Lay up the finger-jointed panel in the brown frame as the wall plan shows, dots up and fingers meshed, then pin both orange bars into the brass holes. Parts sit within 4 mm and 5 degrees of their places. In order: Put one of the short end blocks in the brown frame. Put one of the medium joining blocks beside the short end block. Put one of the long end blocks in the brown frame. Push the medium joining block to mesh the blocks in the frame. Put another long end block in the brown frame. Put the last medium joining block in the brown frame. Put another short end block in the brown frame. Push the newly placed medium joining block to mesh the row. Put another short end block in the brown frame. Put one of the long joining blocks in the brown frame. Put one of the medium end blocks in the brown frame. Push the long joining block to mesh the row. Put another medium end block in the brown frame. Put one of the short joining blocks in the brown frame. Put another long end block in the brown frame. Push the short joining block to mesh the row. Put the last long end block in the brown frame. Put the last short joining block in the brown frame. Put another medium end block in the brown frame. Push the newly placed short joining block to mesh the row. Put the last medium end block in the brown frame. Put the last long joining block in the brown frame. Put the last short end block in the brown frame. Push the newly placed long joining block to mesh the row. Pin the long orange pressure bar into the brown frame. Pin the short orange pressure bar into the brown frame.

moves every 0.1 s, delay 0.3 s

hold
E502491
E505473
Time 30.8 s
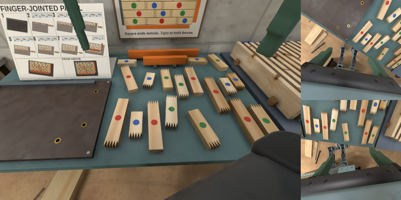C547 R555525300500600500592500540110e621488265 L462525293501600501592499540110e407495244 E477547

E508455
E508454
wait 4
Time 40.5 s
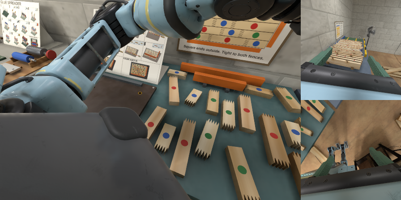C544 R578527188500600500555500416110e555489117 L583517299596523483482499402110e474531354 E557544

L462553510478481531500
L459549508482481530500e492507503
L456545506485481529500e492507503
L455539505487482527500e493507502
L455533504490483526500
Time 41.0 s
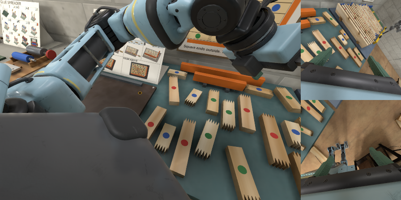C544 R578526188500600500555500416110e555489117 L564547306573568493530459414110e468534356 E557544

L456528503493485524500
L458522503495486521500e494504502
L459519503496487520500e495506501
L463515503497488518500e495504501
L467511503499490516500e495501501
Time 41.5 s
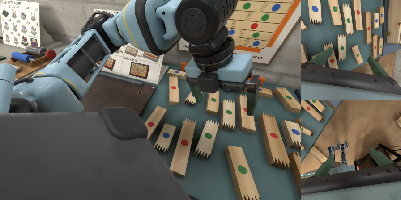C544 R578526188500600500555500416110e555489117 L539564308537593497571469437110e464537357 E557544

L471508502500492514500e498501500
L474506502500493512500e498503500
L478505502500494510500
L483503502501495508500
L487502501501496506500
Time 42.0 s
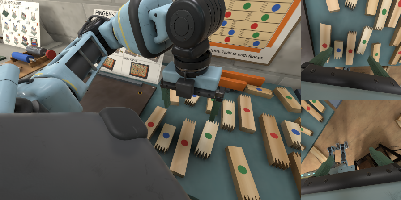C544 R578526188500600500555500416110e555489117 L522570310510599499588491453110e461539358 E557544

L492501501500498504500
L496501501
L499500500500500501500
hold
L501500500
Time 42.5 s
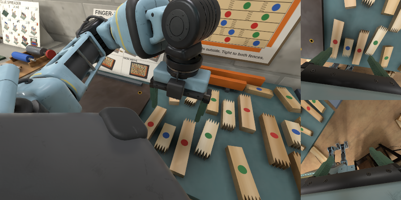C544 R578526188500600500555500416110e555489117 L515571310500600500591500458110e460539358 E557544

hold
L500505500500500500460
L500513500500500500460
L500524500500500500460
L500535500500500500461
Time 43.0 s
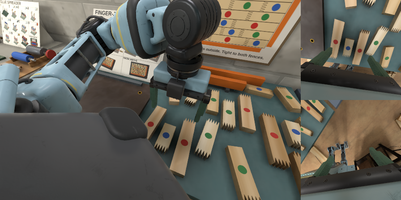C544 R578526188500600500555500416110e555489117 L516572310500600500591500458102e460539358 E557544

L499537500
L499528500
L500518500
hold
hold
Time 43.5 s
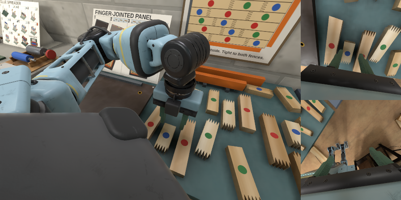C544 R578526188500600500555500416110e555489117 L515587310500600500591500458048e458547358 E557544

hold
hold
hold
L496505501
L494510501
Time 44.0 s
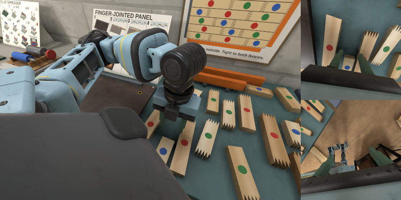C544 R578526188500600500555500416110e555489117 L516589310500600500591500458048e457548358 E557544

L495515501500499500500
L497518501
L499517500
L500512500
hold
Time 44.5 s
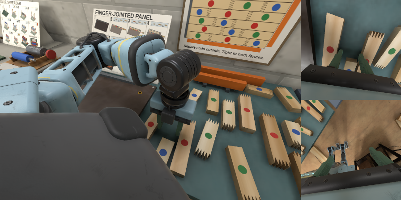C544 R578526188500600500555500416110e555489117 L514595311500600500591500459048e454550358 E557544

L500501500
hold
L500500500500500500484
hold
hold
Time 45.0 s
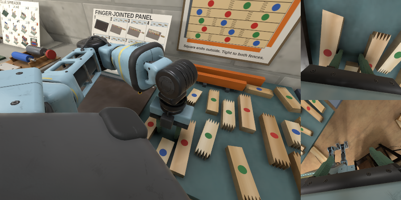C544 R578526188500600500555500416110e555489117 L514598311500600500591500459048e454552358 E557544

hold
hold
hold
L500500500500500500516
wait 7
L500496500
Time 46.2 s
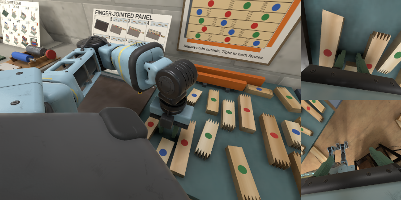C544 R578526188500600500555500416110e555489117 L514598311500600500591500459042e454552358 E557544

L501489500
L501484500
L501485499
L502487499
L503488499
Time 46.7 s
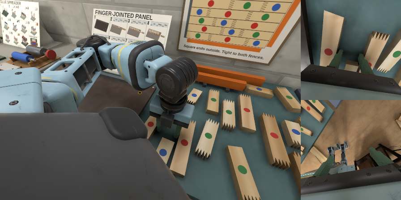C544 R578526188500600500555500416110e555489117 L514595311500600500591500459048e455550358 E557544

L502491500
L501496500
hold
hold
hold
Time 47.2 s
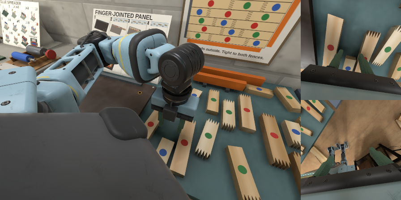C544 R578526188500600500555500416110e555489117 L515589310500600500591500459048e457548358 E557544

hold
L501490501
L503480505500501500507
L510476514500502500500
L517480524500503500500e504490499
L525489536500505500500e505494499
L531499545501506500500e506501500
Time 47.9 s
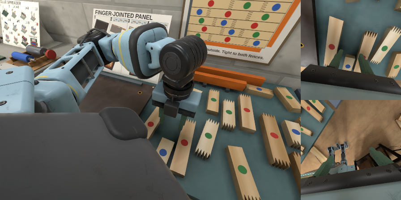C544 R578526188500600500555500416110e555489117 L516584312500600500591500458055e457546358 E557544

L534505550501506500500e512504499
L535506551501506500500e514504499
L533507548501506500500e517502498
L529508543501506500500
L524511536501505499500
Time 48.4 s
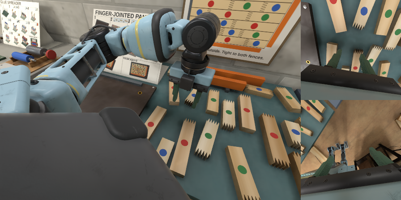C544 R578526188500600500555500416110e555489117 L531581334500600499586500449055e463545358 E557544

L519515527501504499500
L512517517
L506517509501501500500
L502511503
L501504501
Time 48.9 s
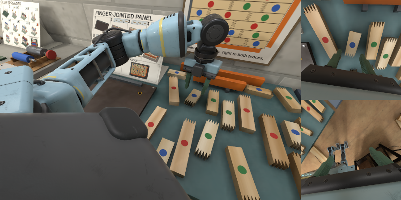C544 R578527188500600500555500416110e555489117 L545586353500600499581500442055e470548356 E557544

hold
hold
hold
L501510500
L501520499500499500500
L501522499
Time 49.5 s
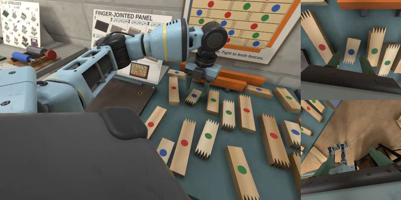C544 R578527188500600500555500416110e555489117 L546590354500600500581500441055e471549356 E557544

L500517500
L500509500
L500503500
hold
L500500500500500500477
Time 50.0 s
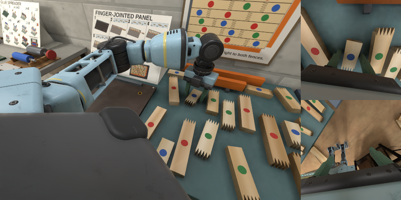C544 R578527188500600500555500416110e555489117 L546599354500600500581500442055e470553356 E557544

hold
hold
hold
hold
L500500500500500500493
L500500500500500500504
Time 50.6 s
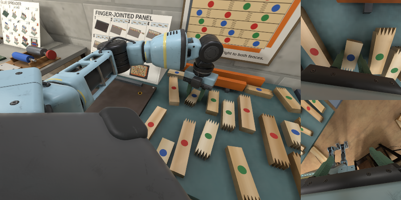C544 R578527188500600500555500416110e555489117 L546599354500600500581500442039e470553356 E557544

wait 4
L500488500
L499475500e501487501
L496463501500498500500e500483501
L489457504500495500500e493481502
L474465509500490500500
L458479513500485500500
L446491517499481500500
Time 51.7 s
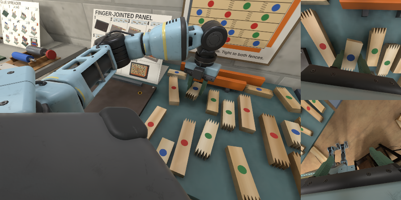C544 R578526188500600500555500416110e555489117 L544584355500600500583500445039e469546357 E557544

L439500519499478500500
L436503519500477501500
L436503519500477501500
L436502520500477500500
L436502520500477500500
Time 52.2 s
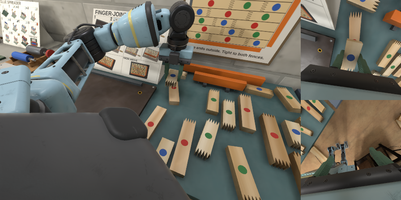C544 R578526188500600500555500416110e555489117 L515579363500600500598500478039e441545357 E557544

L436502520500477501500
L436502519500477501500
L436502519500477500500
L436502520500476500500
L435503520500476501500e464500472
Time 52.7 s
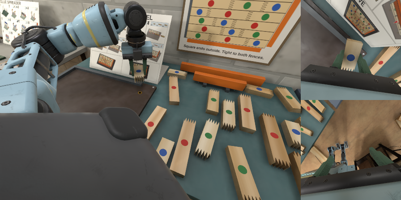C544 R578526188500600500555500416110e555489117 L480581374500600500598500521039e411544347 E557544

L435503520500477501500
L436502519501477501500
L435502519501477501500
L435502519500477500500
L435503519500477500500e487500484
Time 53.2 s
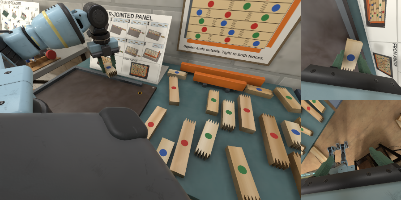C544 R578527188500600500555500416110e555489117 L445583384500600500579500561039e392543331 E557544

L440503518501478501500e491501488
L445502516501480501500e494500492
L458501512500485501500e498499497
L472500508500490501500e499500498
L488500505
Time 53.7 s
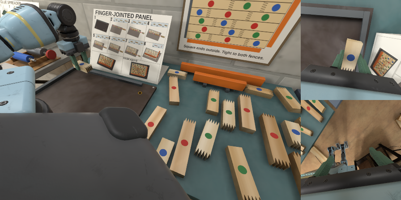C544 R578526188500600500555500416110e555489117 L413584393500600500547500588039e386542323 E557544

L497500502
L501500500500500500500
hold
L500500500
hold
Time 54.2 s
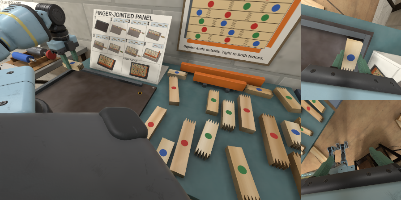C544 R578527188500600500555500416110e555489117 L405585396500600500539500592039e386542323 E557544

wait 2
L501508500
L502516500
L501521500
L500521500
L499517500
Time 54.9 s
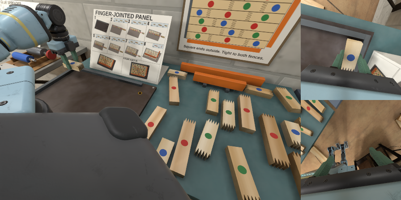C544 R578527188500600500555500416110e555489117 L405587396500600500539500592039e385543323 E557544

L500511500
L500505499
hold
hold
hold
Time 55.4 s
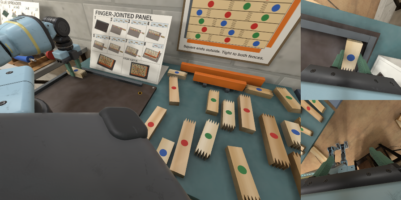C544 R578527188500600500555500416110e555489117 L406596396500600500539500592039e385543322 E557544

L500500501500500500511
hold
L500500500
hold
L500494500
L500483500
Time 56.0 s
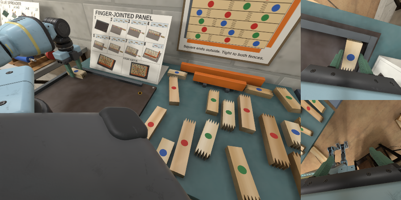C544 R578527188500600500555500416110e555489117 L405596396500600500539500592050e385543322 E557544

L505472497500501500500
L512464493500504500500e500497499
L523468486500508500503e499496498
L537481477500513500500e497489494
L548493470500516500500e496491493
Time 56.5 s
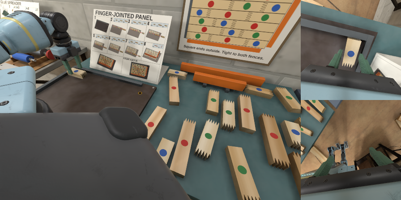C544 R578527188500600500555500416110e555489117 L407587395500600500540500591050e385542322 E557544

L553499466499518500500e498499497
L557501464499520499500e502501503
L557502464499520499500e506503509
L557502464499519499500e510503514
L558503464499520499500e514503519
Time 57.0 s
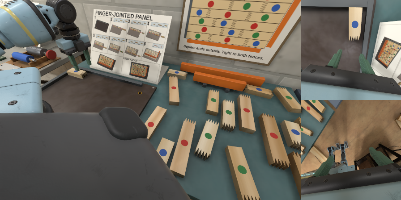C544 R578527188500600500555500416110e555489117 L429580380500600501564500577053e384539321 E557544

L557503464499520500500e518505524
L558502463499520500500
L558502463499520499500
L557502463499519499500
L556502463499519499500
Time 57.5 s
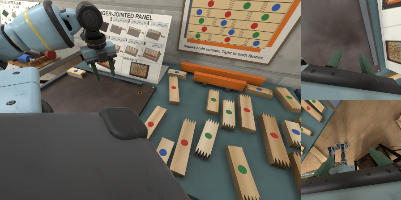C544 R578526188500600500555500416110e555489117 L459580361499600501587500549053e393541332 E557544

L557502463499520499500
L557502463499520499500
L556503463499519500500e567507529
L556502463500519500500e569504523
L556501464500519499500e573503515
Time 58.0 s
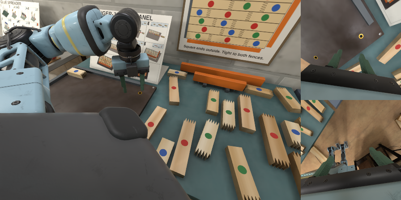C544 R578527188500600500555500416110e555489117 L490581342500600500599500513053e420545351 E557544

L556502463499519499500e573503508
L555502463499520500500
L554503464500520500500
L552503466500518499500
L545505470500516499500
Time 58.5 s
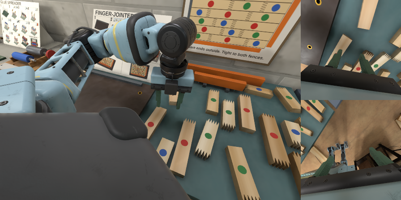C544 R578526188500600500555500416110e555489117 L520582322499600500597500477053e460547358 E557544

L536509476500513499500
L525514484500509499500
L514517491500505499500
L507515496
L503507499
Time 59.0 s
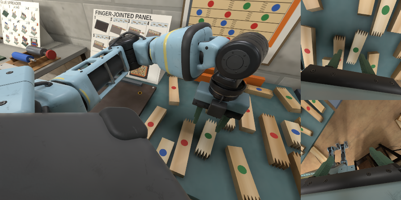C544 R578527188500600500555500416110e555489117 L544585307499600500586501450053e486549351 E557544

hold
L500500500
hold
hold
L497504502
L495509504
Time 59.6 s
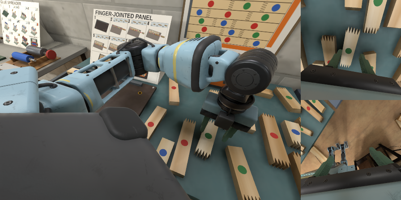C544 R578526188500600500555500416110e555489117 L547590305500600500585500447053e488551351 E557544

L496514503
L498518502
L499516501
L500512500e499502500
hold
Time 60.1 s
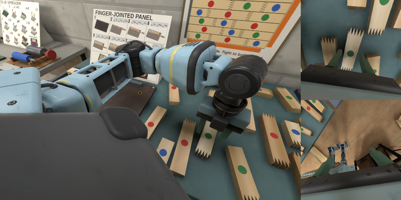C544 R578526188500600500555500416110e555489117 L545596306500600500585500447053e485554351 E557544

hold
L500500500
L500500500500500500479
hold
hold
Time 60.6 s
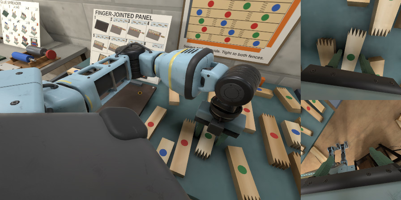C544 R578526188500600500555500416110e555489117 L545599306500600500585500447053e485555352 E557544

hold
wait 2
L500489500500500500504
L500477500
L498465502500501500500
L493459506500503500500e495473503
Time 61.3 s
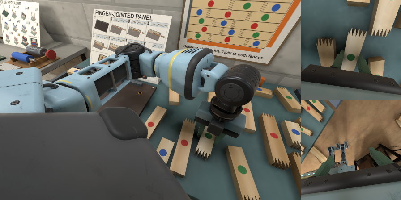C544 R578526188500600500555500416110e555489117 L545598306500600500585500447039e485554352 E557544

L482464514500507500500e480470508
L470476522500511501500e465481512
L458490530499515501500e449495514
L451498535500518500500
L449503536500518500500
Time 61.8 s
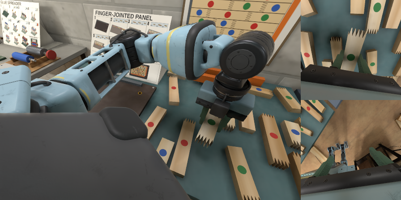C544 R578527188500600500555500416110e555489117 L540581310500600501581500441039e477543355 E557544

L449503537500518501500
L448503537501519501500
L448502537501519500500
L448502538501519500500
L448503537500519501500
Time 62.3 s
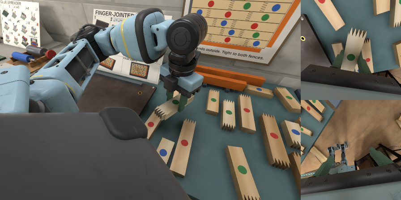C544 R578527188500600500555500416110e555489117 L513580329500600500557500418039e442545357 E557544

L448503537501519501500
L448502537501519500500
L448502537501519501500
L448502537501519501500e462497471
L448503536500519501500e468498472
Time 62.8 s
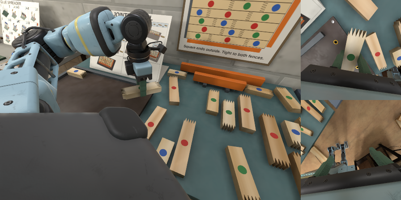C544 R578527188500600500555500416110e555489117 L485582348500600500525500403039e408543344 E557544

L448503536500519501500e474499475
L448503536501519501500e478499477
L448502537501519500500e483500481
L451502534501518501500
L457502530501516501500
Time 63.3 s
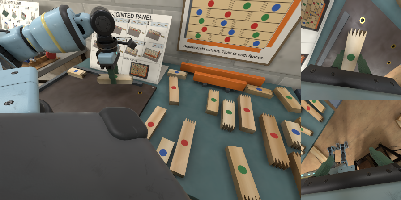C544 R578527188500600500555500416110e555489117 L457583368500600499490499400039e391542330 E557544

L468502523500512501500
L479501515500508501500
L491500507
L498500502501502500500
hold
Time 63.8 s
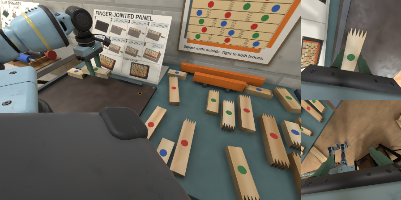C544 R578527188500600500555500416110e555489117 L435585383500600499463499407039e387541325 E557544

L501500500500500500500
hold
hold
hold
L501510498
